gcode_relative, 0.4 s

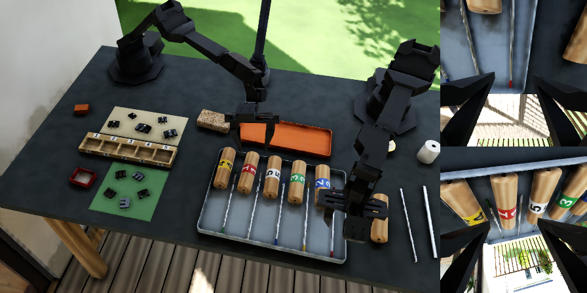R 419 68 94, 53 18 -83, -6 98 18, 66. L 585 325 70, 12 2 -99, -1 100 2, 52. Camera 1032 135 833, -62 -16 -77, -26 96 1

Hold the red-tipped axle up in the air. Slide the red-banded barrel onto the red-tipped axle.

T1 G91 G1 X1.8 Y0.7 Z-4.0 A0.2 B0.2 C-0.5 S57.5
T2 G91 G1 X4.4 Y-1.4 Z-3.9 A0.0 B0.1 C0.3 S28.1
